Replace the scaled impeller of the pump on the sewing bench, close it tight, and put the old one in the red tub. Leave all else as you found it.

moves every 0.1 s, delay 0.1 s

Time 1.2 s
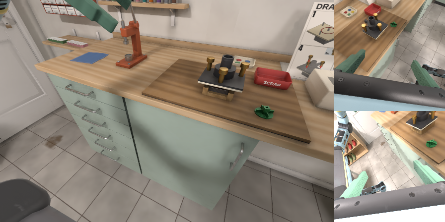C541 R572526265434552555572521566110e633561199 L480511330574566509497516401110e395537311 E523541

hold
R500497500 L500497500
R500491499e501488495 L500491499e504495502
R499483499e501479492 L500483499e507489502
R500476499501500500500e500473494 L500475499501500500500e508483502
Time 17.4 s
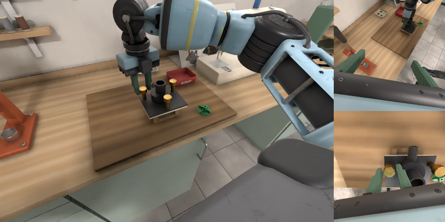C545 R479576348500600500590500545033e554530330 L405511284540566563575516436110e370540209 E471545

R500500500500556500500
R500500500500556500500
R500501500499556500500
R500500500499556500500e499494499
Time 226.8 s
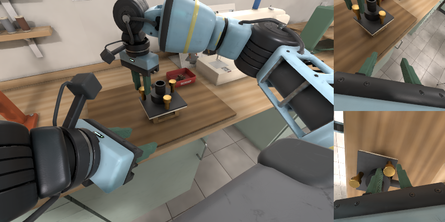C545 R479577349500600500414500552033e554534331 L487564293540568562584500445056e398565250 E471545

R500499500501444500500
R500500500501444500500
R500500500500444500500
R500500500500444499500
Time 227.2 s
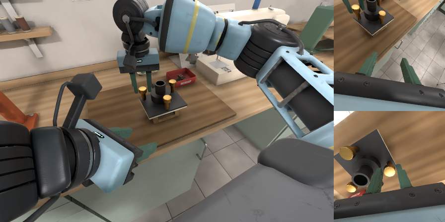C545 R479577349500600501404500471033e554534331 L487565293540568562584500445056e398565250 E471545

R500501500500448499500
R500501500500467500500
R500500500500492500488
R500499500500522500500e502494499
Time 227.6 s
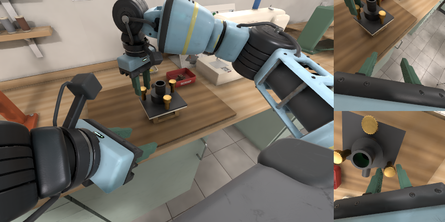C545 R479577348500600500445500416033e553536331 L487565293540568562584500445056e398565250 E471545

R500500500500544500500
R500500501500554500500
R500500501500556500500
R500500501500556500495
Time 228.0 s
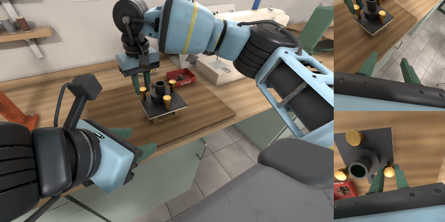C544 R479577349500600500411500455025e553535331 L487565293540568562584500445056e398565250 E471545

R500500501500556500500
R500500501500556500500
R501500501500556500500
R501500501500556500500
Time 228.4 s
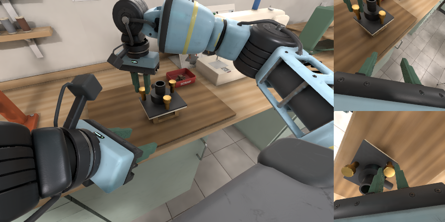C544 R479577349500600500411500545025e553534331 L487565293540568562584500445056e398565250 E471545

R501500501500556500500
R500500501500557500500e501493499
R500500501500557500500
R501500500500556500500
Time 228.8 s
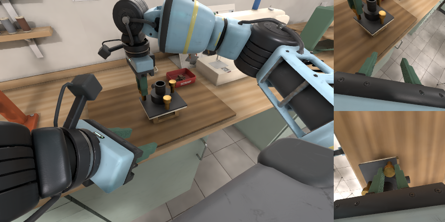C544 R479577349500600500474500597025e554532331 L487565293540568562584500445056e398565250 E471545

R501500500500555500500
R501500500500556500500
R501500500500556500500
R500500500499556500500
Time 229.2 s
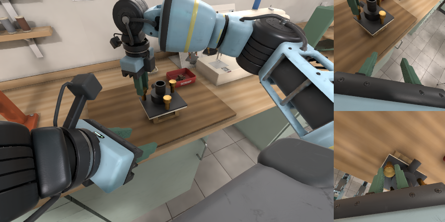C545 R479577348500600500545500589025e554532331 L487565293540568562584500445056e398565250 E471545

R500500500499556500500
R500500500500556500500
R500500500500556500500
R500500500500556500500e501494499
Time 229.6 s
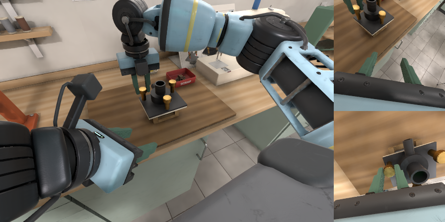C545 R479577349500600500596500527025e554531330 L487565293540568562584500445056e398565250 E471545

R500500500500556500500
R500500500500556500500
R500500500500556500500
R500500500500556500500
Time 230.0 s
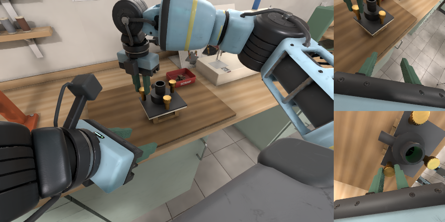C545 R479577349500600500578500438025e554529330 L487565293540568562584500445056e398565250 E471545

R500500500500552500500
R500500500500533500500
hold
hold
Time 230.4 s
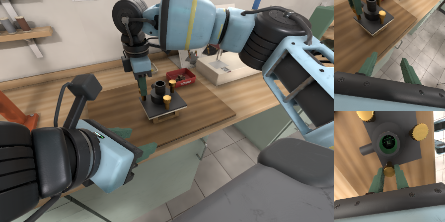C545 R479577349501600500530500404025e554528330 L487565293540568562584500445056e398565250 E471545

hold
R500500500500477500514
R500500500500454500508e501500499
R500500500500445500500
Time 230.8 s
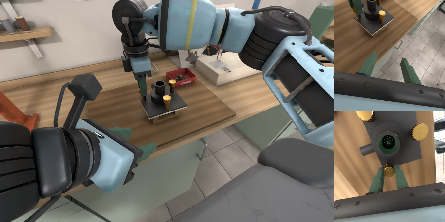C545 R479577349500600500550500414037e554528330 L487565293540568562584500445056e398565250 E471545

R500499500500444500500
R500500500500444500500
R500500500500444500500
R500500500500444500500
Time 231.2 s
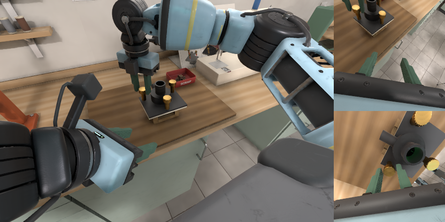C545 R479577348500600500598500479033e554530330 L487565293540568562584500445056e398565250 E471545

R500500500500444500500
R500501500500444500500e501501500
R500500500500444500500
R500499500500444500500
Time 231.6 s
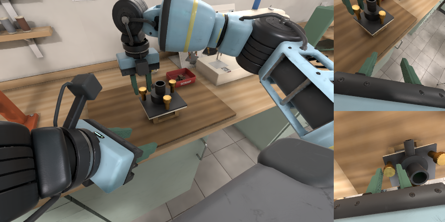C545 R479577349500600500581500559033e554531330 L487565293540568562584500445056e398565250 E471545

R500500500500444500500
R500500501500444501500
R500500500500445501500
R500501500500445500500
